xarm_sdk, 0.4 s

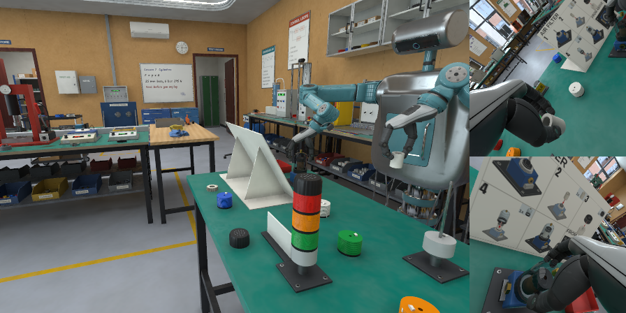R 496 -187 118, 0 1 -100, 87 -50 0, 66, tips 15 6 124, 24 87 125, 6 87 125. L 448 220 225, 0 0 -100, -94 34 0, 21, tips 15 -29 124, 21 -63 125, 4 -67 125. Base. Camera 1084 731 398, -29 -92 -25, -95 31 -2
right.set_servo_cartesian([495.6, -187.4, 117.8, -179.8, -0.7, 59.9])
right.set_gripper_position(583)
right.move_thumb(15.3, 6.4, 124.2)
right.move_index(23.6, 87.1, 125.3)
right.move_middle(6.4, 87.3, 125.0)
left.set_servo_cartesian([447.6, 220.2, 225.2, 179.9, 0.1, -109.8])
left.set_gripper_position(190)
left.move_thumb(14.9, -28.7, 123.7)
left.move_index(21.1, -63.1, 124.5)
left.move_middle(4.3, -67.3, 125.2)
base.move(0.0, 0.0, 0.0)

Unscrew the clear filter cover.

right.set_servo_cartesian([494.3, -187.5, 116.1, -179.9, 0.1, 6.1])
right.set_gripper_position(444)
right.move_thumb(15.3, 17.4, 124.2)
right.move_index(23.6, 77.1, 125.3)
right.move_middle(6.4, 77.3, 125.0)
left.set_servo_cartesian([447.6, 220.2, 224.7, 179.9, 0.1, -109.8])
left.set_gripper_position(56)
left.move_thumb(15.1, -37.9, 121.6)
left.move_index(21.1, -59.0, 123.1)
left.move_middle(4.8, -62.0, 123.6)
base.move(-0.1, -0.2, 0.0)
